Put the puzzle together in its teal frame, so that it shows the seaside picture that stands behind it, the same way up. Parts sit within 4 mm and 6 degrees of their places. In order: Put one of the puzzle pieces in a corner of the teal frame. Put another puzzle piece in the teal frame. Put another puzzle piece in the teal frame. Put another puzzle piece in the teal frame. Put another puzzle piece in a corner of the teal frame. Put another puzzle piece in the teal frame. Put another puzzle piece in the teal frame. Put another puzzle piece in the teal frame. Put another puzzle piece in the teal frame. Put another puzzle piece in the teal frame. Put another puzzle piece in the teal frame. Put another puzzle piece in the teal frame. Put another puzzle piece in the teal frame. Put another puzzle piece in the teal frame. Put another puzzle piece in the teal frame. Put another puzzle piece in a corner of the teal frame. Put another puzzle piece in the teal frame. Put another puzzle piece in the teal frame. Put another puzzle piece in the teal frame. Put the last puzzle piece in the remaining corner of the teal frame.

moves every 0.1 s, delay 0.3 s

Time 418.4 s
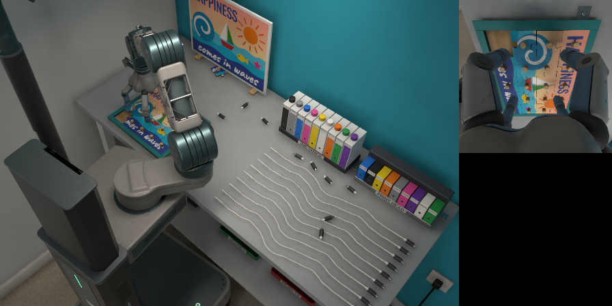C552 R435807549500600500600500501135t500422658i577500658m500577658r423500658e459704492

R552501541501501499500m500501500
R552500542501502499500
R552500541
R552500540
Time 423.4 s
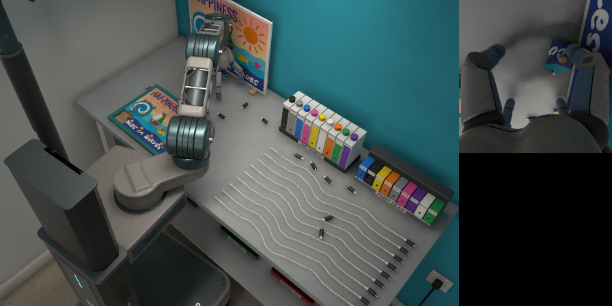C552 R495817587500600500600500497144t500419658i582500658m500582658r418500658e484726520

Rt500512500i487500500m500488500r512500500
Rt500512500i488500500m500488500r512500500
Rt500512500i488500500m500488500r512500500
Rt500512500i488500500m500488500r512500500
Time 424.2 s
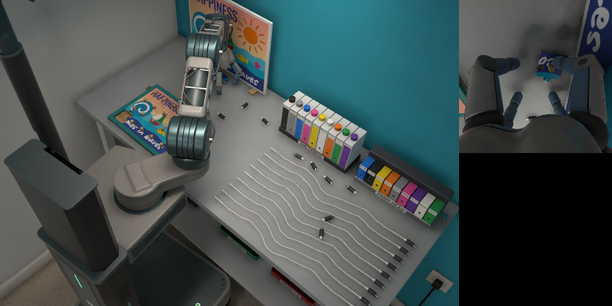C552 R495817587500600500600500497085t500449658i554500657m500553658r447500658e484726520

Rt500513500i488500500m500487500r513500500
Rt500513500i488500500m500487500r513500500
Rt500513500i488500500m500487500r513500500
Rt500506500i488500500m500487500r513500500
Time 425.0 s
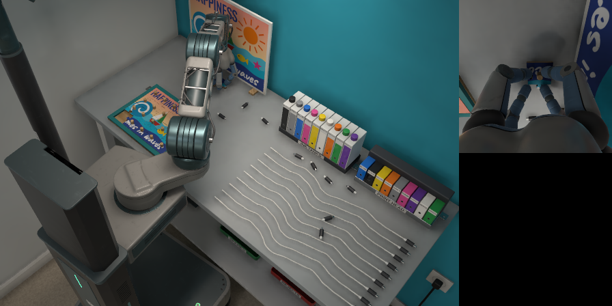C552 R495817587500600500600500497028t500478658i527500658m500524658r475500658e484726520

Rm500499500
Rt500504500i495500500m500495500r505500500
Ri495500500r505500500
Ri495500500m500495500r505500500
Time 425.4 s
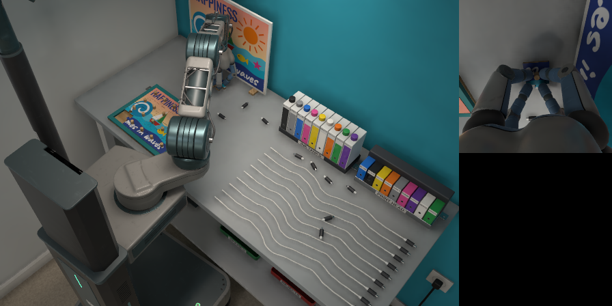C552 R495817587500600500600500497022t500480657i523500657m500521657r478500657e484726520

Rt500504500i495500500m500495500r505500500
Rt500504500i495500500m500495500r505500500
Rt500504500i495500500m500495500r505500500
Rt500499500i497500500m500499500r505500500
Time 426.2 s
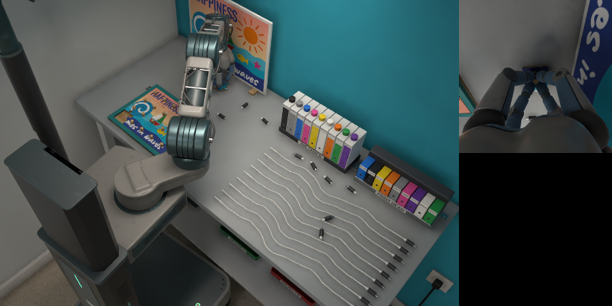C552 R495817587500600500600500497010t500485658i515500658m500514658r487500658e484726520

Rr514500492
Ri486500492
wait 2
R500494500e500499497
R499487499500499500500e500497496
R495480497500497500500e498492493
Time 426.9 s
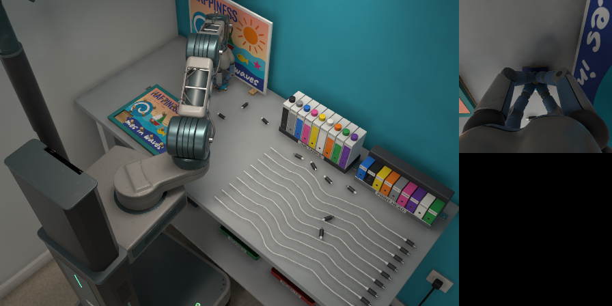C552 R495817587500600500600500497007t500487657i514500657m500513657r488500657e484726520

R488478494500494500500
R476482488500488500500
R465486482500481500500
R452492476500475500500
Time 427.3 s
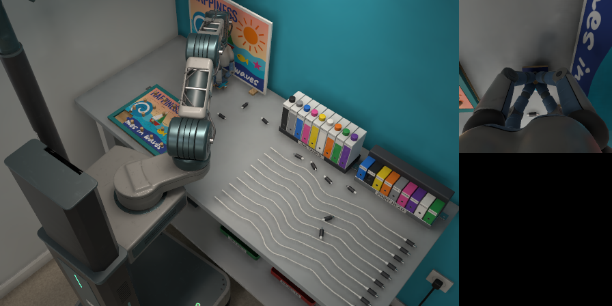C552 R495812587500600500600500499007t500487657i514500657m500513657r488500657e484725519

R444497472499471500500
R439500469499469500500
R438500469500468500500e475487479
R438500468500468500500e475490480
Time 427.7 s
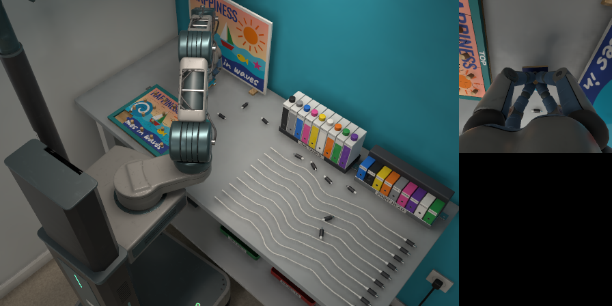C552 R481806580500600501597500524007t500487657i514500657m500513657r488500657e478717511

R438500468499468500500e475491482
R438500469499468500500
R438500469499468500500
R438500469499468501500
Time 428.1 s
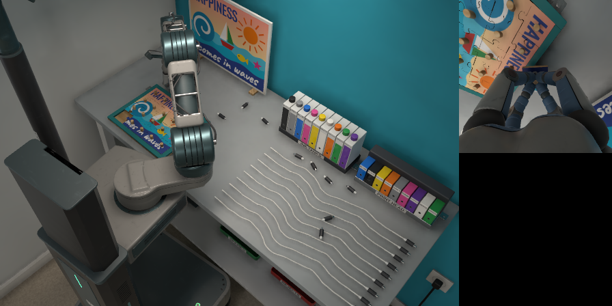C552 R455806567501600501576499565007t500487657i514500657m500513657r488500657e467711502

R440500470499470501500
R448500474500474500500
R458501478500478500500
R471503485499485500500
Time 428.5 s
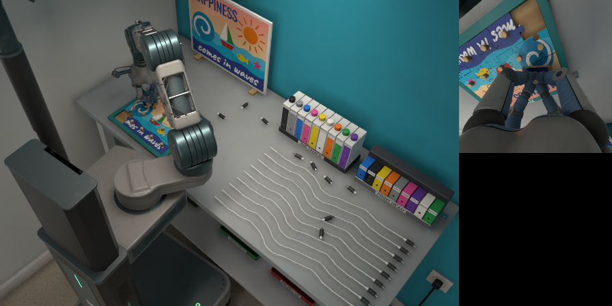C552 R428806554500600500538500592007t500487657i514500657m500513657r488500657e456707497

R483506491499491500500
R492509496500496501500
R498510499
R501508500
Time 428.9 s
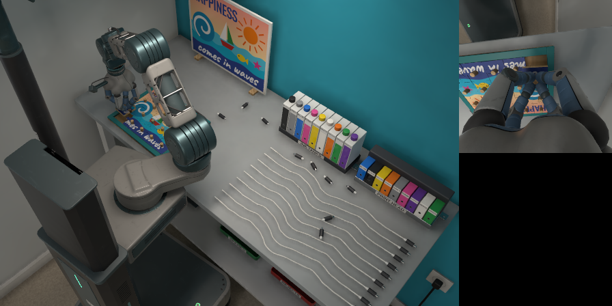C552 R410807545501600500507500600007t500487657i514500657m500513657r488500657e448707495

R501506501
R500504500500500500500e499505500
R500502500
hold
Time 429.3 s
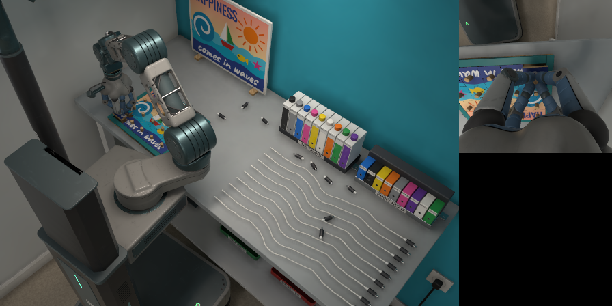C552 R408811545500600500503500600007t500487657i514500657m500513657r488500657e446708496

hold
hold
R500501500
R501504500
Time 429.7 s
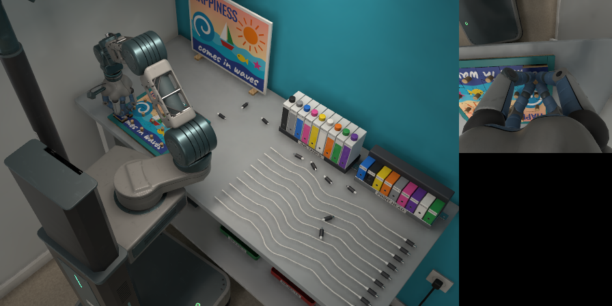C552 R408812545500600500503500600007t500487657i514500657m500513657r488500657e446709496

R501506500
R501506500
R500505500
R500506499
R500505499
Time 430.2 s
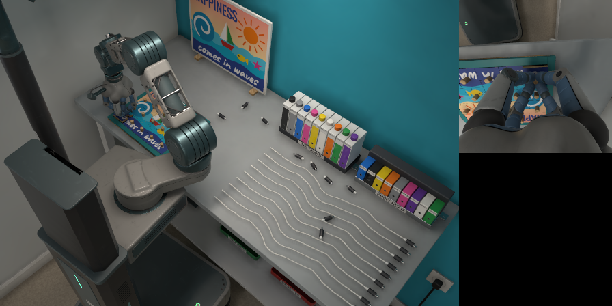C552 R408813545500600500503500600007t500487657i514500657m500513657r488500657e446709497

R500503500
hold
hold
Rt500506497i491500495m500490494r509500495
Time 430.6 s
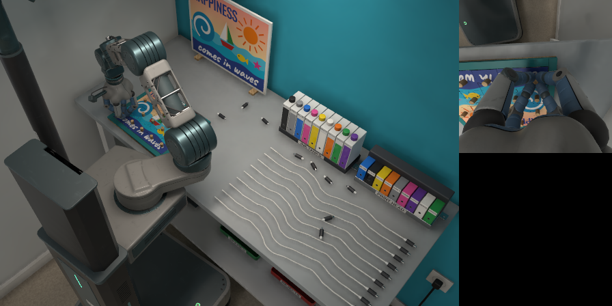C552 R408815544500600500503500600007t500487657i513500657m500512657r488500657e445710497

Rt500501499i498500499m500498499r502500499
Rt500498500i502500500m500502500r498500500
Rt500497500i503500500m500503500r497500500
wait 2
R500499500t500496500i505500500m500506500r494500500
R500494500i506500501m500507501r493500501
R500488500t500495501i506500501m500507501r493500501
R501483500
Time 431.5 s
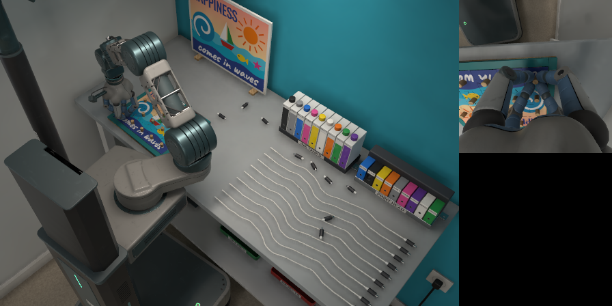C552 R408816544500600500503500600012t500484657i516500657m500515657r485500657e445710497

R502476500t500492501i507500500m500507500r492500500
R505463502t500493500
R509452503t500493500i507500500m500507500r493500500
R514449504t500489500i511500500m500511500r489500500
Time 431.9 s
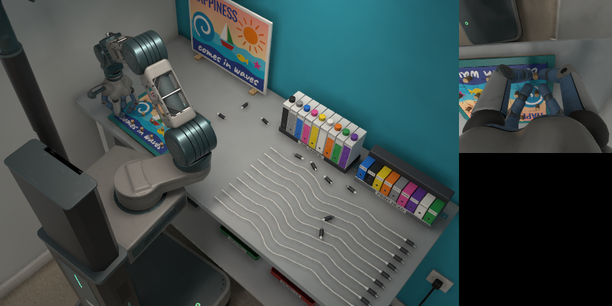C552 R408810544500600500503500600025t500478657i522500658m500522658r478500658e446709496

R517454504t500493500i508500500m500508500r493500500
R517468505t500488500i513500500m500513500r488500500
R515482505t500494500i506500500m500506500r494500500
R511493504t500492500i509500500m500509500r491500500
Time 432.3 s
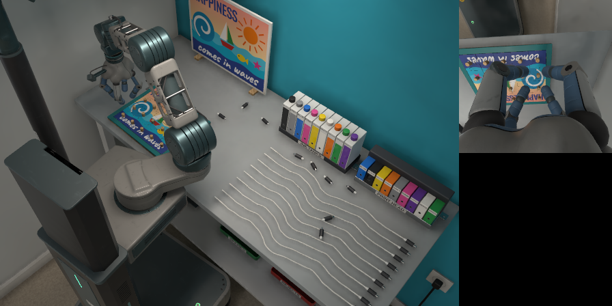C552 R413791546500600501503499600046t500467658i532500658m500532658r468500658e452702491

R507498502i505500500m500505500
hold
hold
hold
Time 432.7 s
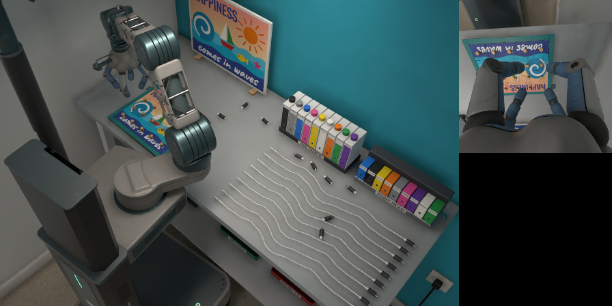C552 R418784547500600500503500600065t500458658i542500658m500542658r458500658e456699489

hold
hold
hold
hold
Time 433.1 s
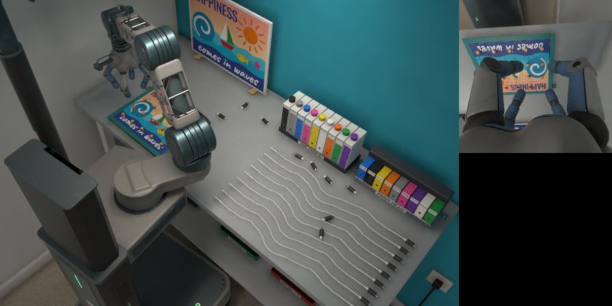C552 R419784547500600500503500600069t500456658i544500658m500544658r455500658e457699489

hold
hold
hold
hold
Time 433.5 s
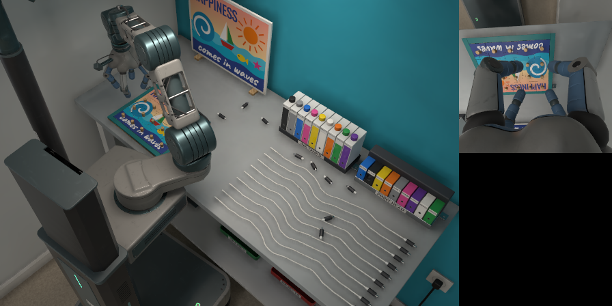C552 R419784547500600500503500600069t500456658i544500658m500544658r455500658e456699489

done
